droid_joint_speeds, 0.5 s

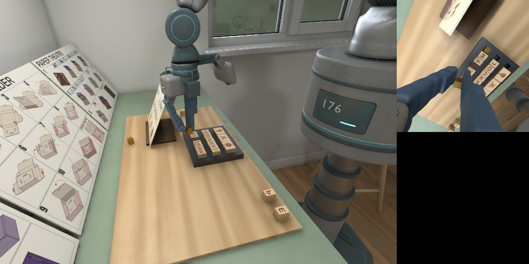R joints 23 48 105 1 26 -115, 527 -211 99, 1 1 -100, -100 0 -1, 13. Torso joints 299. Base. Camera 768 242 381, -44 -74 -51, -84 53 -4

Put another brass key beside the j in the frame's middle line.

[0.32, 0.09, 0.08, -0.18, 0.06, 0.33, 0.92, 0.000, 0.000, 0.000, 0.000]
